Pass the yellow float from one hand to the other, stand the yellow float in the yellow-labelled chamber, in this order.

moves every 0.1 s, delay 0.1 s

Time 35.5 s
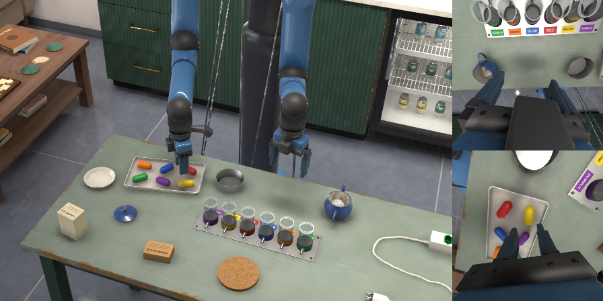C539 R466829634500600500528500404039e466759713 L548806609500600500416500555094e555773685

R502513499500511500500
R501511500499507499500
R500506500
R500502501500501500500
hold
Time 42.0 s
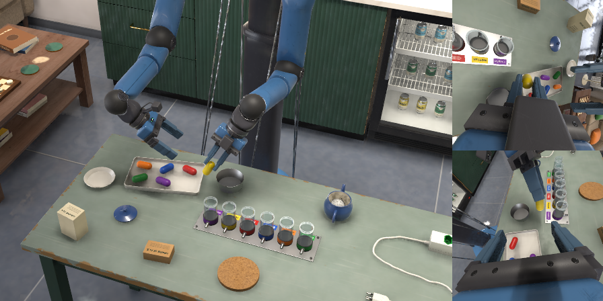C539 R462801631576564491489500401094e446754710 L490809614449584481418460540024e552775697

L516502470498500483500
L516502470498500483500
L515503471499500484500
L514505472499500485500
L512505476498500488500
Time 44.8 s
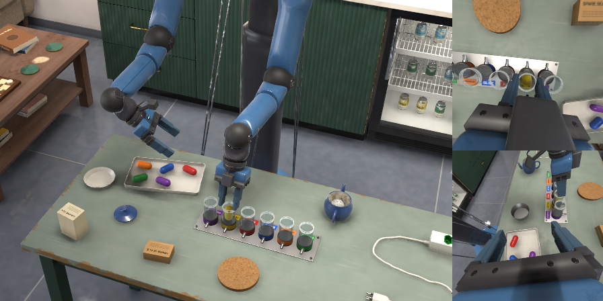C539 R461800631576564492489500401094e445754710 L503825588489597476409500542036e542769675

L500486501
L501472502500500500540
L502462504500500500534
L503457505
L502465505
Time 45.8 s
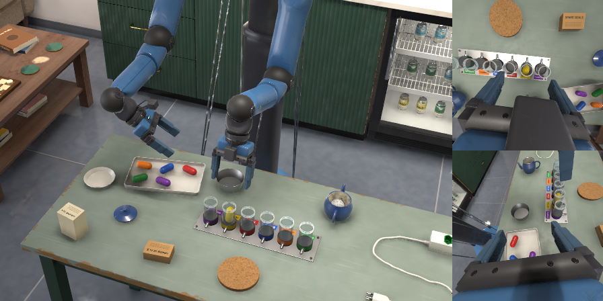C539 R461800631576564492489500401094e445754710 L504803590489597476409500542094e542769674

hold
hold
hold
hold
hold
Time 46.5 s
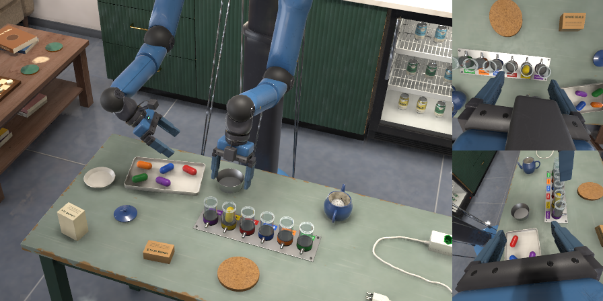C539 R461800631576564492489500401094e445754710 L504803590489597476409500542094e542769674

done
